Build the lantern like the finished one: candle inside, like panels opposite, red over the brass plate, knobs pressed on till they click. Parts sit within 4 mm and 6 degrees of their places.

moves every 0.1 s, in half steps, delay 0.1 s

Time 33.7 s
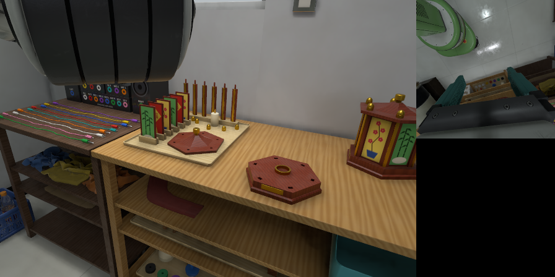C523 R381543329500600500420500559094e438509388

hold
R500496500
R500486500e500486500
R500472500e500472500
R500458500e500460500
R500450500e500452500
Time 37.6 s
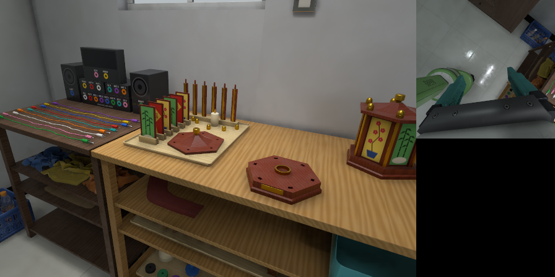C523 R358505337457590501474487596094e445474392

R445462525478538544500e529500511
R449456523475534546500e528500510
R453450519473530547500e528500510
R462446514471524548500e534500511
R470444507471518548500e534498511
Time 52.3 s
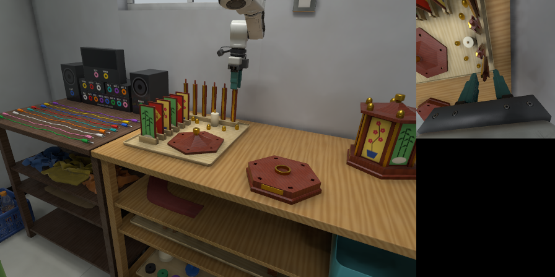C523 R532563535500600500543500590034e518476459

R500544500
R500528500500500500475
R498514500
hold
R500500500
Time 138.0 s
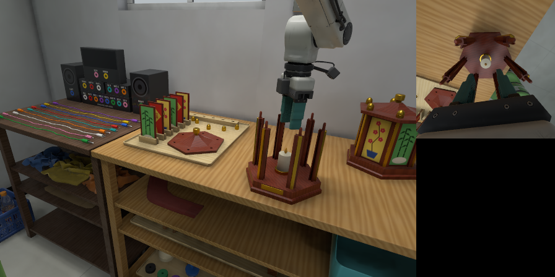C523 R557558417500600500515500401048e511459363

R474442514500482500500e488460490
R460474522500474502500
R448496528500466502500
R440508534500462500500
R440510534500462500500
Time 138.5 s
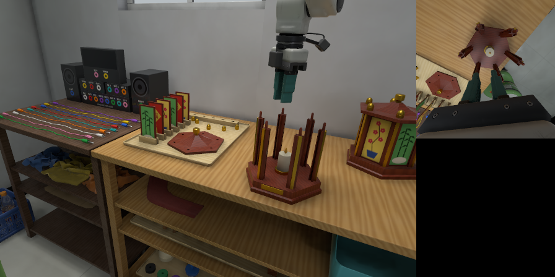C523 R549545422500600500533500406024e508450361

R440512532500462500500
R440512532500462502500
R438510532500460502500
R440510534500460500500
R440510532500462500500
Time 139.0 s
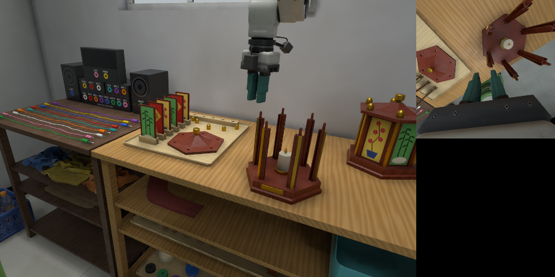C523 R533548431500600500564500423024e510449363

R440510534500462500500
R440510532500462500500
R440510532500462500500
R440512532500462502500
R440512534500460502500
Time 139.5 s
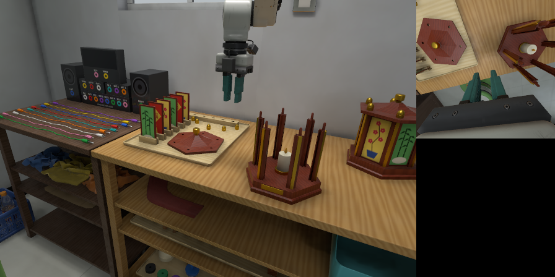C523 R518551440501600500587499450024e514449369

R440510534500460500500
R440508532500462500500
R440510532500462500500
R440510532500462500500
R440510532500462500500
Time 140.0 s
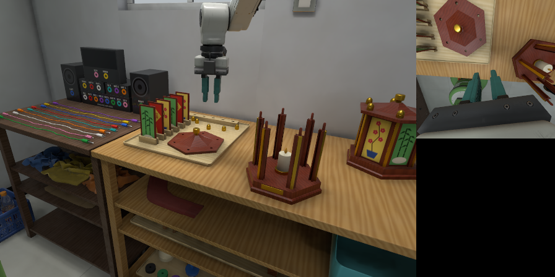C523 R502554449501600500599499484024e521452381

R440510532500462502500
R440510532500462502500
R440510532500462500500
R440510532500462500500
R440510532500460500500
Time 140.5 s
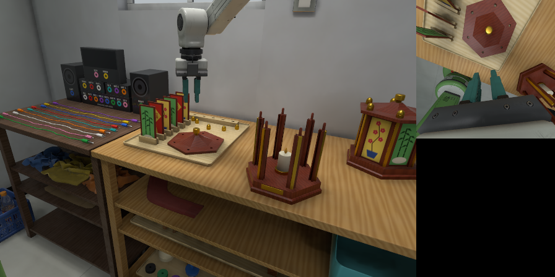C523 R486557457500600500598500519024e526458398

R440510534500460500500
R440510534500462500500
R440510532500462500500e498534584
R440510532500462500500e494534584
R440510532500462500500e489528590
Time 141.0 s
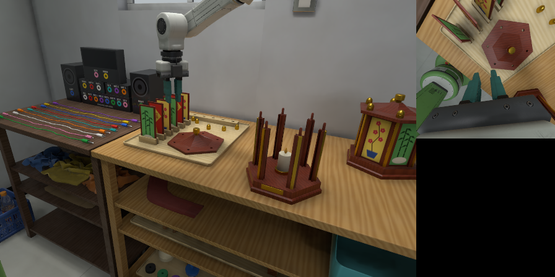C523 R470560466501600500585500553024e528465421

R440510534500462500500
R440512532500462502500
R440510532502462502500
R442508530502462500500
R446508530500466500500
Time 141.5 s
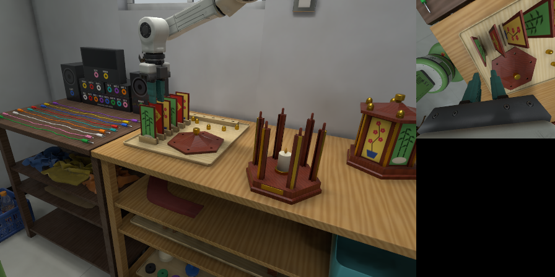C523 R455563475500600500562500579024e524471444

R460506522500474500500
R474504512500482500500
R488502506
hold
hold
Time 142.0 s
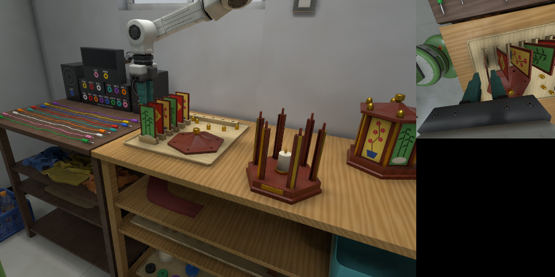C523 R445565480500600500544500590024e518474458

hold
hold
R500506500
R500516500
R500528500
R500538498
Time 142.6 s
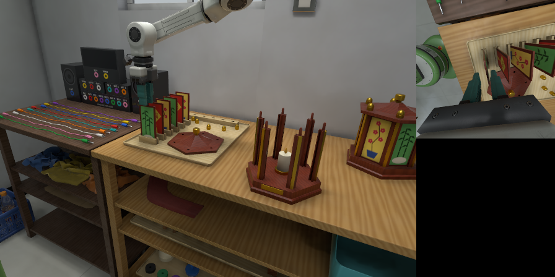C523 R445567480500600500544500590024e518475458

R500544498
R502542500
R500532500
R500520500500498500476
R500510500
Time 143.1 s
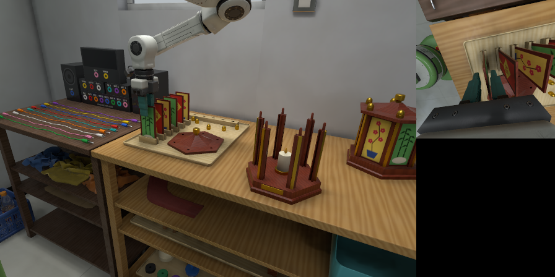C523 R446577480500600500544500590024e517482458

R500504500500500500500
hold
R500500498
hold
R500500500
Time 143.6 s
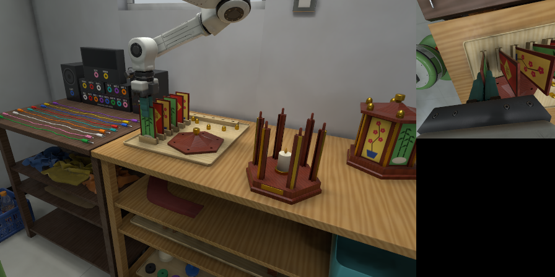C523 R446578480500600500543500590007e516483458

hold
hold
R500484500
R500464500
R500436498
R504414498
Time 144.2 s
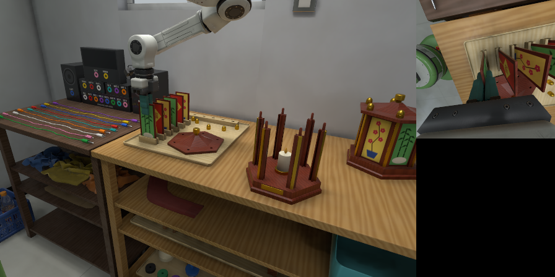C523 R446575480500600500543500590007e517480458

R518410492500504500500
R536418484498510500500
R560432472498516500500
R580446462498520500500
R590454457498524500500e533438366
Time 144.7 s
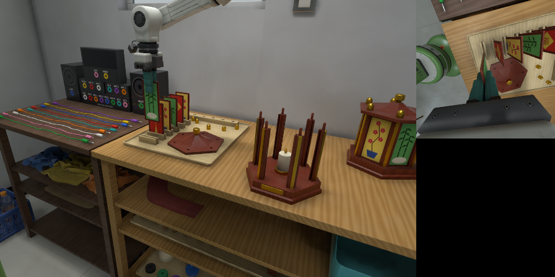C523 R453553477500600500549500587007e523462448

R592456457498524500500
R592456459498524500500
R592454457498524498500
R592454458498524498500
R592456458498524500500
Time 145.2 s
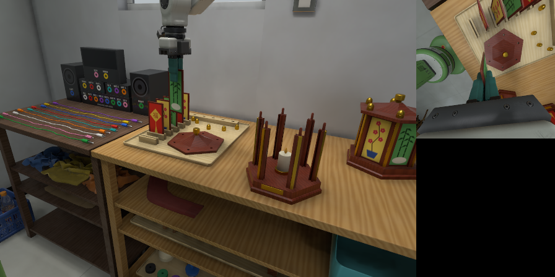C523 R477541466500600498567501574007e527445413

R592456458498524500500
R592456459498524498500e465476396
R592456459498524498500e465498402
R592460458498524500500e466498414
R594466455498524498500e466488434
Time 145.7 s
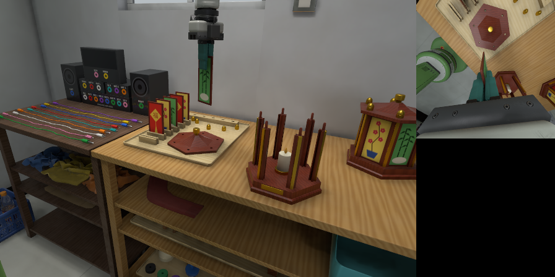C523 R501530454500600496582502558007e518436384

R596474455498524498500
R598482455498524498500
R600488455498524498500
R600490453498524498500
R600490453498524498500
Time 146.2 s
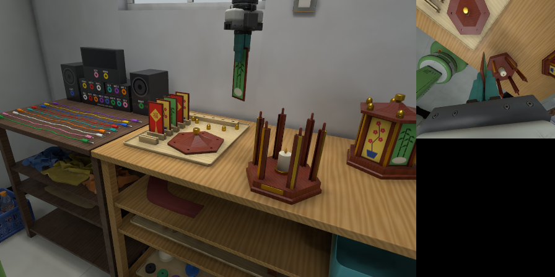C523 R527523442500600495592502538007e511434370

R600490453498524498500
R600490455496524498500
R600488455496524496500
R598488455498522496500
R596490455498522496500
